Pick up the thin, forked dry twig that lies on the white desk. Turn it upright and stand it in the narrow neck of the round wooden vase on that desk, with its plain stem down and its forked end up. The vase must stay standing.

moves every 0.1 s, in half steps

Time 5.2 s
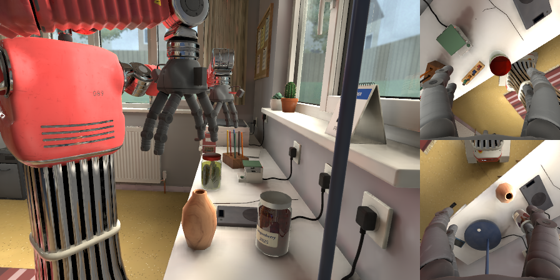C512 R489525364500600500564500577126t518426647i518574647m482574647r482426647e416478330 L512533470500600500436500423126t518574647i518426647m482426647r482574647e496492548

R498498501 L498498501
hold
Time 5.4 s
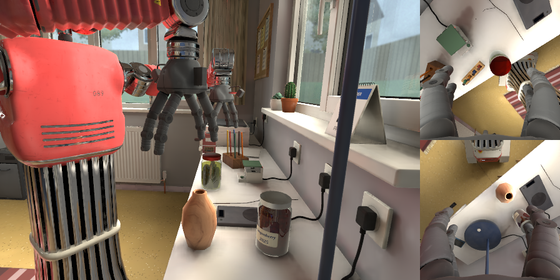C512 R489525365500600500564500577126t518426647i518574647m482574647r482426647e416478330 L512533470500600500436500423126t518574647i518426647m482426647r482574647e496492548

hold
hold
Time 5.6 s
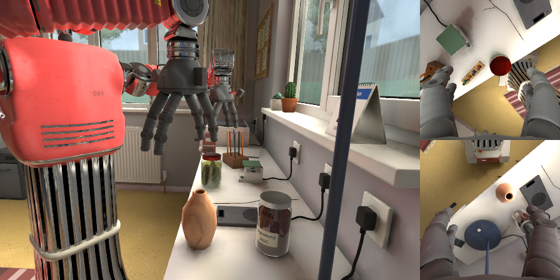C512 R489525365500600500564500577126t518426647i518574647m482574647r482426647e416478330 L512533470500600500436500423126t518574647i518426647m482426647r482574647e496492548

R498496501
hold
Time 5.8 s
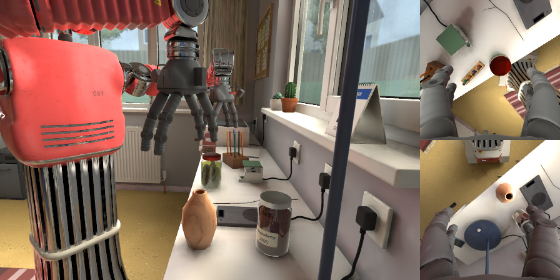C512 R489525365500600500564500577126t518426647i518574647m482574647r482426647e416478330 L512533470500600500436500423126t518574647i518426647m482426647r482574647e496492548

hold
hold
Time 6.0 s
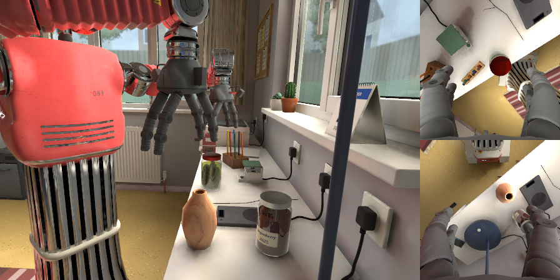C512 R489525365500600500564500577126t518426647i518574647m482574647r482426647e416478330 L512533470500600500436500423126t518574647i518426647m482426647r482574647e496492548

hold
L502498499
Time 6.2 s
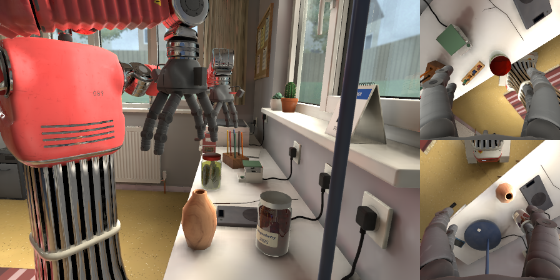C512 R489525365500600500564500577126t518426647i518574647m482574647r482426647e416478330 L512533470500600500436500423126t518574647i518426647m482426647r482574647e496492548

R494498499 L510500486500496500500t500496500i500504500m500504500r500496500
R487498499 L521506471500490500500t500493500i500508500m500508500r500492500
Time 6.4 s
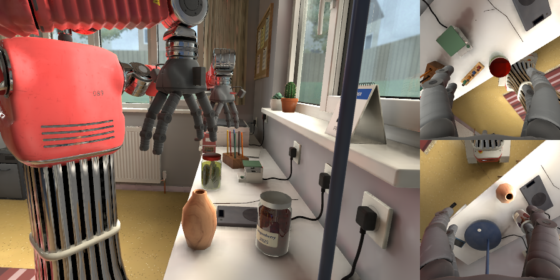C512 R488525364500600500564500577126t518426647i518574647m482574647r482426647e415478330 L514534468500600500438500422126t518572647i518428647m482428647r482572647e497494546

R479500498 L534514457500480500500t500490500i500510500m500510500r500490500
R471500496 L540522448500472500500t500489500i500510500m500510500r500490500e540558438
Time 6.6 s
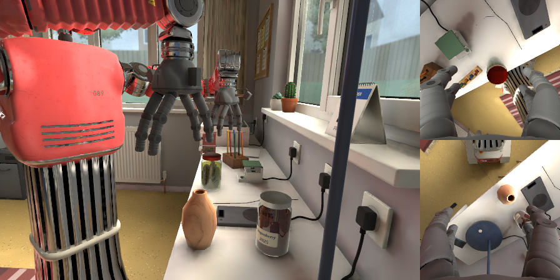C512 R486525364500600500564500577126t518426647i518574647m482574647r482426647e414478329 L518536463499600500444500417114t518565647i518435647m482435647r482565647e502501541

R463502496 L542526444499468498500t500491500i500510500m500510500r500490500e536538439
R455502495 L540528446501464497500t500493500i500511500m500511500r500489500e531520447
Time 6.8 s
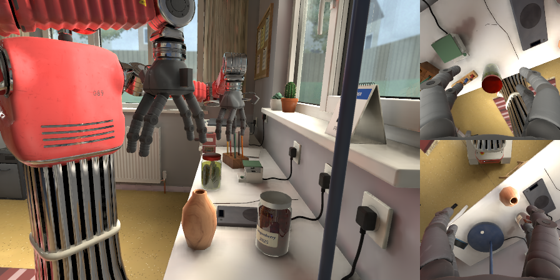C512 R482526364500600500564500577126t518426647i518574647m482574647r482426647e411478326 L523539457499600500455500411102t518559647i518441647m482441647r482559647e505506534

R448502495 L536532451501462497500t500495500i500511500m500511500r500489500e525508456
R445500494 L534532455499462498500t500495500i500511500m500511500r500489500e520508462
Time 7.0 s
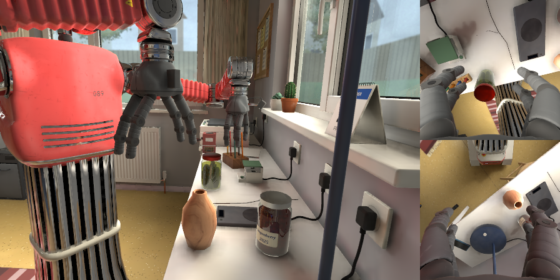C512 R477526363500600500564500577126t518426647i518574647m482574647r482426647e407479323 L526543452500600500468500405093t518556647i518447647m482447647r482553647e508507529

R443502495 L532536461499462498500t500494499i500511498m500511498r500489498
R442504494 L530540462499460498500t500493500i500511494m500511494r500489494
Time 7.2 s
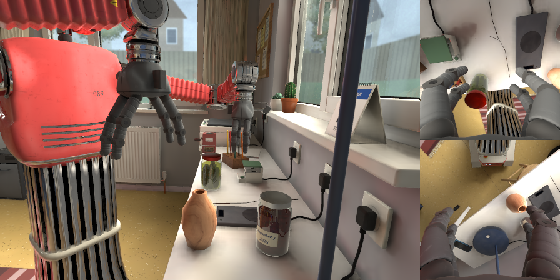C512 R470527362500600500564500577126t518426647i518574647m482574647r482426647e403480320 L530547447500600500482500402082t518552647i518454646m482454646r482546646e510509525

R443504491 L527544465500460500500t500492500i500511490m500511490r500489490
R447502493 L523544467500462500500t500491499i500511487m500511487r500489487
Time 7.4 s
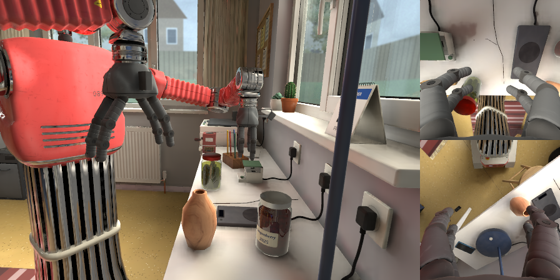C512 R465527361500600500564500577126t518426647i518574647m482574647r482426647e398480317 L533552444499600501497500400069t518548647i518462640m482462640r482538640e511512521

R448502495 L524552469499462498500t500491495i500511489m500511489r500489489
R451502495 L523560470499462498500t500491491i500510493m500510493r500490493
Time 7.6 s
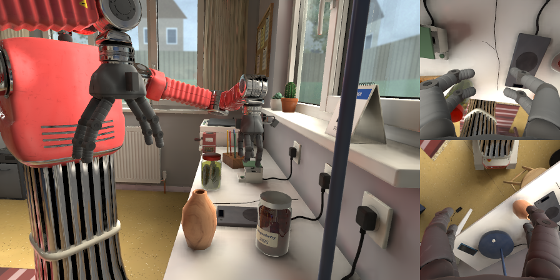C512 R460528360500600500564500577126t518426647i518574647m482574647r482426647e394481314 L536558440500600500511500401056t518541644i518469632m482469632r482531632e512515517

R458502495 L521574471499462498500t500491488i500510497m500510497r500490497
R463500496 L520584472499464498500t500491488i500510499m500510499r500490499
